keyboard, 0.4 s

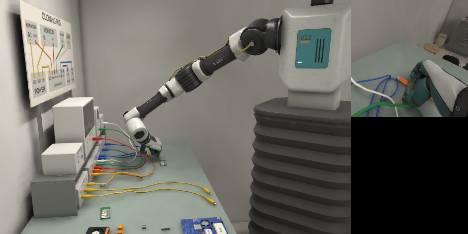R -127 450 1273, -25 86 45, 87 0 49, 14, tips 17 26 106, 17 68 108, 6 43 74, -10 40 66, -21 39 59. Base. Camera 470, 0 21 98, 100 0 0

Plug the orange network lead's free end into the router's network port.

> a4 f11 w13 k1 x1
